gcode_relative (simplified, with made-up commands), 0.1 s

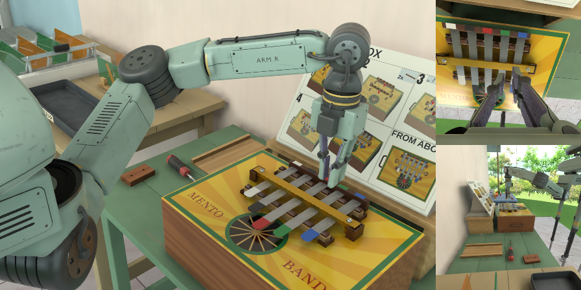R 727 -120 271, 0 0 -100, 11 -99 0, 15. Base. Camera 105 -510 737, 57 66 -50, 75 -66 0

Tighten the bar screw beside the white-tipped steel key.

G91 G1 X-0.4 Y11.0 Z2.9 A0.2 B0.1 C9.1 S14.8
